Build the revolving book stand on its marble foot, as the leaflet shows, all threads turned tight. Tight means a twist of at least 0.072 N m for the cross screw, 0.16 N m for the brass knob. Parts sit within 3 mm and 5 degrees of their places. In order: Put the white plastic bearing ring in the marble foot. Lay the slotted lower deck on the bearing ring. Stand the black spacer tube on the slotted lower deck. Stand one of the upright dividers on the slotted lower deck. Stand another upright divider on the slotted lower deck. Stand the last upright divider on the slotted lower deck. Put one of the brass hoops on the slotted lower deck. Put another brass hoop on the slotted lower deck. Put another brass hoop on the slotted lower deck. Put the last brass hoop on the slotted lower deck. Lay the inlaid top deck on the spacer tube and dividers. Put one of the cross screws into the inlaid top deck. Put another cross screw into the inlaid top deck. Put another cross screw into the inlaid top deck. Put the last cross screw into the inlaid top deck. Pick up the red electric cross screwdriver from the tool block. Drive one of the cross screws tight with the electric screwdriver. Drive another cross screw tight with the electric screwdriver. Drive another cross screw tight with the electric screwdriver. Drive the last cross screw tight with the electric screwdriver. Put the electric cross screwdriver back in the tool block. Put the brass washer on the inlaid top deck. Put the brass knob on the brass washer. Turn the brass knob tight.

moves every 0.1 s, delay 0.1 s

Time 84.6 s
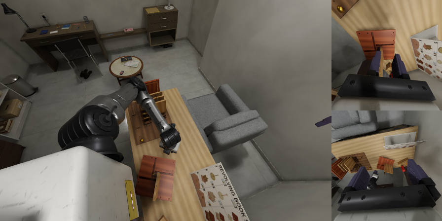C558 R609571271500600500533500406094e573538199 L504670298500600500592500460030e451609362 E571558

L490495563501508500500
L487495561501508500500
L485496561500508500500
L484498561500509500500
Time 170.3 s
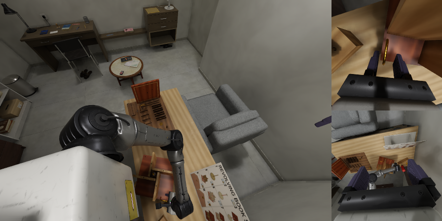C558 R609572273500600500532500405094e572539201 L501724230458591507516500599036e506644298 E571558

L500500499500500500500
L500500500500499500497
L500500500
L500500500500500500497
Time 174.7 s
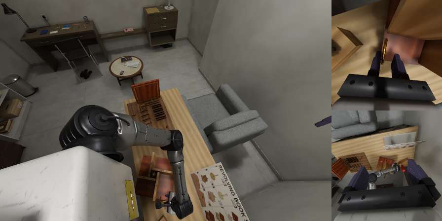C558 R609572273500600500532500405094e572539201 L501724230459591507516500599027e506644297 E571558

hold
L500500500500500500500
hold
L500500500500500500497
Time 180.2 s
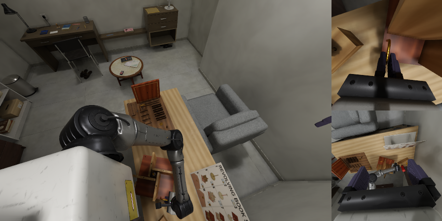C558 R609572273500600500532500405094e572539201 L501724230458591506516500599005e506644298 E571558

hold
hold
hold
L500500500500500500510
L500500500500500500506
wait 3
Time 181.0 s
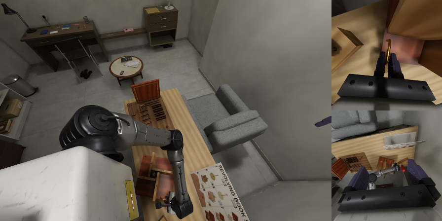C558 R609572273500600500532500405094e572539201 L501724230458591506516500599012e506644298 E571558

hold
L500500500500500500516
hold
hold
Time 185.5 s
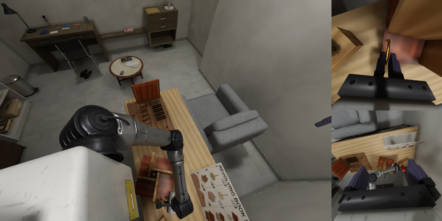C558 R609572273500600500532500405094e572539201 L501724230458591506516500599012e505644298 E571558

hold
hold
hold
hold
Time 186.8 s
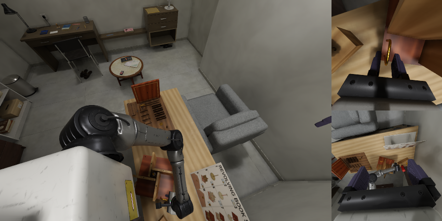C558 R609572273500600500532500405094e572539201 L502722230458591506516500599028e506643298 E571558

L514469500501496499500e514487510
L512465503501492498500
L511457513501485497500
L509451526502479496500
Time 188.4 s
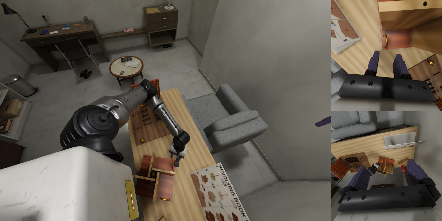C558 R609571271500600500533500406094e573538199 L515701286489592463405501531036e469620354 E571558

L500531501497485502500
L500521497498490501500
L500511496
L499504498500499500500
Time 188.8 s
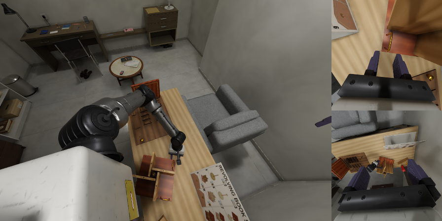C558 R609571271500600500533500406094e573538199 L514711285494591458401500515036e467625351 E571558

hold
hold
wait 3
L500508496
L500516493
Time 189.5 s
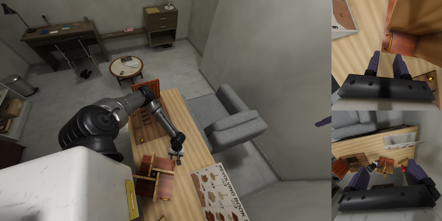C558 R609571271500600500533500406094e573538199 L514712285494591459401500515036e467626350 E571558

L499520490
L499520491
L499518492
L500514493
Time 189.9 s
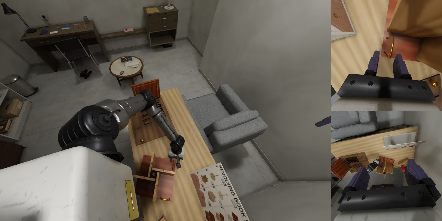C558 R609571271500600500533500406094e573538199 L514720281494591458401500515036e469631345 E571558

L500507497500500500500
L500502499
hold
L500500500500500500497
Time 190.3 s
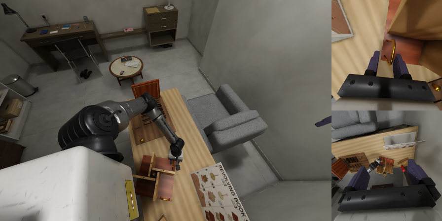C558 R609571271500600500533500406094e573538199 L514723280494591458401500515036e469632344 E571558

hold
hold
hold
L500500500500500500497
hold
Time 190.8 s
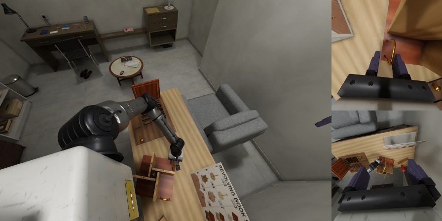C558 R609571271500600500533500406094e573538199 L514723280493591458401500515030e469632344 E571558

L500500500500500500497
hold
L500500500500500500497
hold
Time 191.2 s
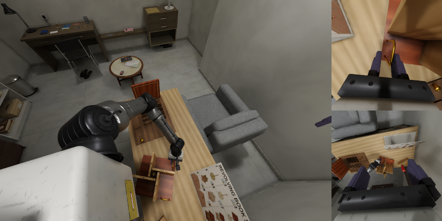C558 R609571271500600500533500406094e573538199 L514723280493591458401500515024e469632344 E571558

L500500500500500500497
hold
L500500500500500500497
hold
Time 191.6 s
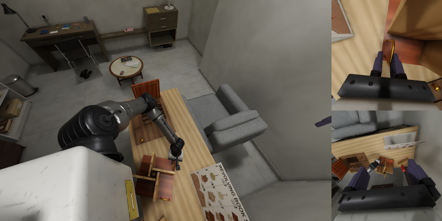C558 R609571271500600500533500406094e573538199 L514723280493591458401500515018e469632344 E571558

L500500500500500500497
hold
L500500500500500500497
hold
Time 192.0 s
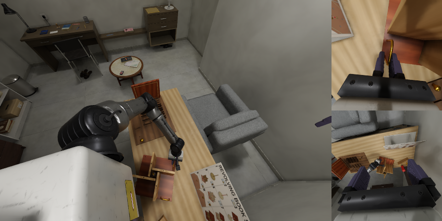C558 R609571271500600500533500406094e573538199 L514723280493591458401500515012e469632344 E571558

L500500500500500500497
hold
L500500500500500500497
hold
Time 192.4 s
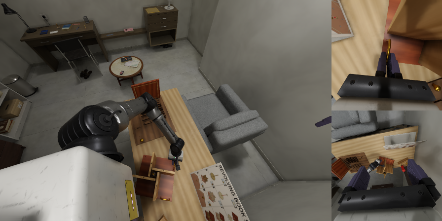C558 R609571271500600500533500406094e573538199 L514723280493591458401500515005e469632344 E571558

hold
hold
hold
L500500500500500500507
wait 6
L500500500500500500510
L500500500500500500506
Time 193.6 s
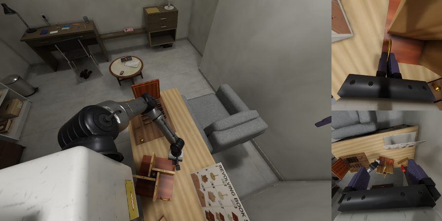C558 R609571271500600500533500406094e573538199 L514723280493591458401500515014e469632344 E571558

hold
hold
L500500500500500500512
hold
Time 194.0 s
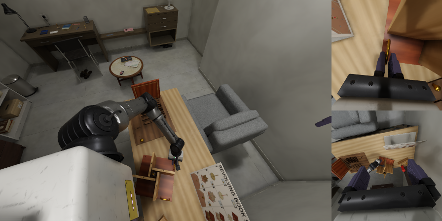C558 R609571271500600500533500406094e573538199 L514723280493591458401500515011e469632344 E571558

hold
hold
hold
hold
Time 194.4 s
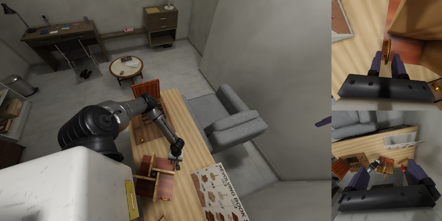C558 R609571271500600500533500406094e573538199 L514723280493591458401500515027e469632344 E571558

hold
hold
hold
hold
hold
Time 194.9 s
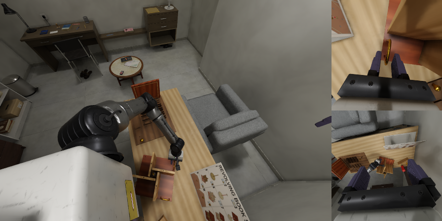C558 R609571271500600500533500406094e573538199 L514723280493591458401500515027e469632344 E571558

hold
L501489505
L502479510e499485514
L502478512
L501483508
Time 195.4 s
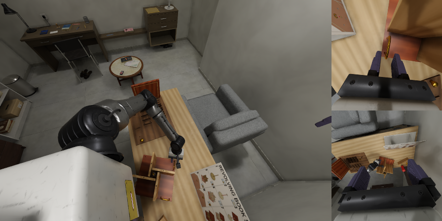C558 R609571272500600500533500406094e573538199 L515716284494591459401500515027e469628349 E571558

L500491503
hold
hold
L500500499
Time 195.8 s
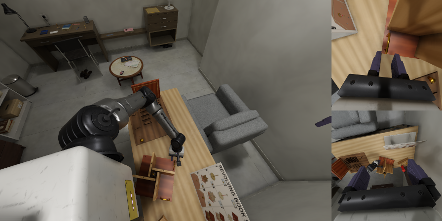C558 R609571271500600500533500406094e573538199 L515714284493591458401500515027e468626350 E571558

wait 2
B504500504
B516500514
B531500527
B544499538
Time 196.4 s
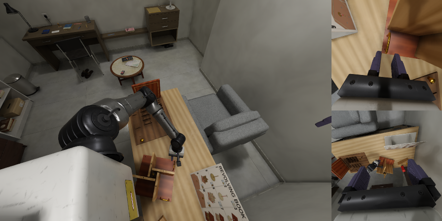C558 R612573276500600500534500406094e580540206 L517716287494591458401500514027e471628353 E571558

B551497544
B552496545
B545495540
B533495530
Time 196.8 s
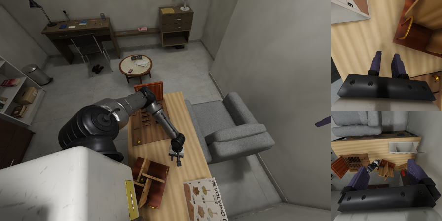C557 R613569282500600500536500407094e581537211 L518712292495591458401500511027e469624356 E571558

B517497516
hold
hold
hold
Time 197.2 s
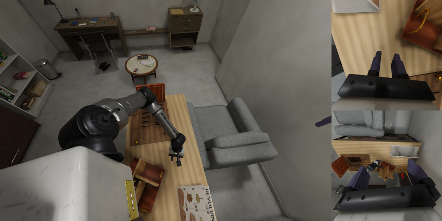C558 R611573273500600500534500406094e575540201 L516716285494591458401500514027e469628350 E571558

hold
hold
hold
R500501500 L500501500
R500505500e500505500 L500505500e500505500
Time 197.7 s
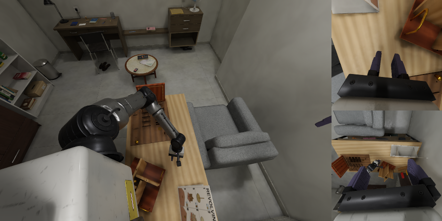C558 R611573274500600500534500406094e576540201 L517716285494591458401500514027e469628350 E571558

R500513500e500513500 L500513500e500513500
R500521500e500520500 L499521500e500520499
R500526500e501523499 L500526500e501523498
R500524500e501522499 L500524500e501522499
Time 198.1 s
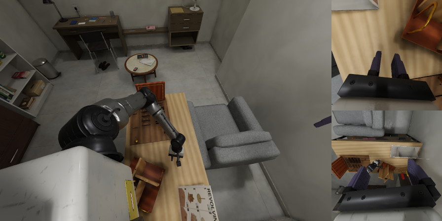C559 R609576270500600500533500406094e573542198 L514719283493591458401500515027e468630347 E571558

R500521500e500521500 L500520500e500521500
R500520500e500521500 L500520500e500521500
R500521500e500521500 L500521500e500521500
R500517500e499519501 L500517500e499519501
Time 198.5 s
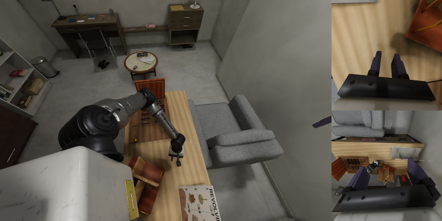C558 R610575270500600500532500405094e573541197 L515718283493591458401500516027e469629348 E571558

R500509500e498512501 L500509501e499512503
Re499504501
R500499500
L500500499
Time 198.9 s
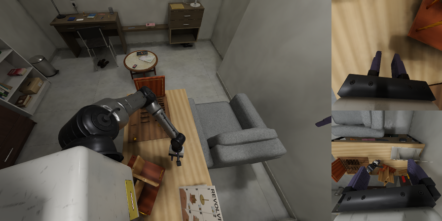C558 R610569269500600500532500405094e573537197 L516712283493591458401500516027e470624349 E571558

hold
L500500500500500500496
L499491502501497501500
L497478506503492503500
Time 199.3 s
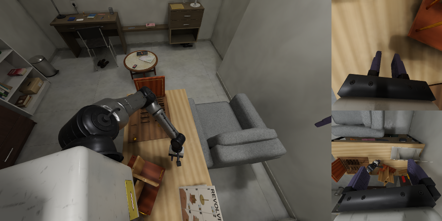C558 R610570269500600500532500405094e573537197 L515711283493591459401499514023e469624349 E571558

L489467518504487505500
L482461530505483507500
L475463540506481507500
L473467545506481507500
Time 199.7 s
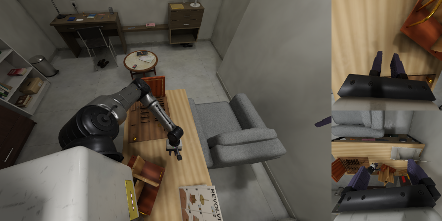C558 R610570269500600500532500405094e573537197 L508696294495593465401491490023e458612359 E571558

L471472548505481507500
L471475550505480506500
L470478552506479506500
L471481553506479506500
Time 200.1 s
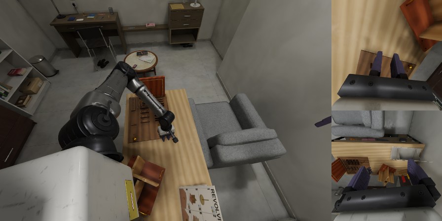C558 R610570269500600500532500405094e573537197 L496684316496596471410484460023e442593366 E571558

L472484554506479505500
L472487555506479505500
L471491556506479505500
L471494556506478504500
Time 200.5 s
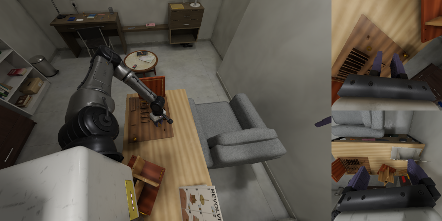C558 R610570269500600500532500405094e573537197 L484678340496598479428483432023e429576367 E571558

L470497555506478503500
L469501555505479503500
L469505554505479503500
L468508554506479502500
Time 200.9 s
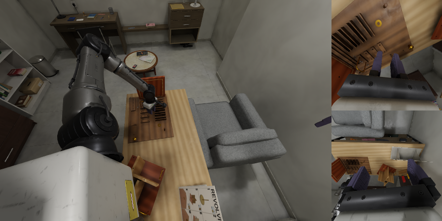C558 R610570269500600500532500405094e573537197 L471679364498599485455486412023e423567366 E571558

L467512552506480502500
L466515551505481502500
L467518549505480501500
L467521547505480500500
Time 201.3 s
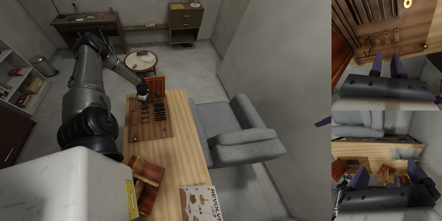C558 R610570269500600500532500405094e573537197 L456685387499600493484493402023e423568366 E571558

L472525539505482500500
L480528529505484500500
L488527518504487500500
L493523509502491500500
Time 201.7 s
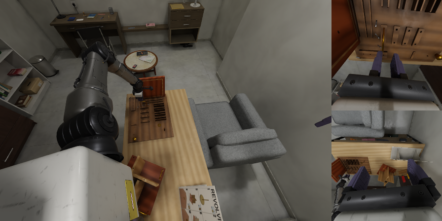C558 R610570269500600500532500405094e573537197 L447696400500600499509499400023e427578366 E571558

L497514503501495500500
L500506500
hold
hold
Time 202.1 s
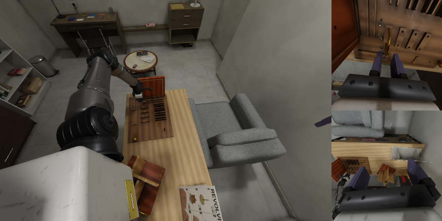C558 R610570269500600500532500405094e573537197 L446699401500600500513500401023e428582366 E571558

hold
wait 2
L500511500500500501500
L500522500
L501524499e512522499
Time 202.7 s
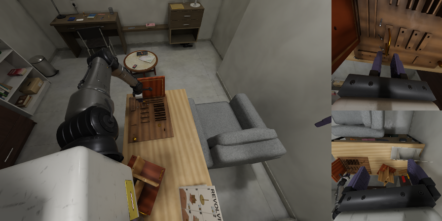C558 R610570269500600500532500405094e573537197 L446703401500600500513500401023e430586365 E571558

L500519500
L500510501
hold
hold
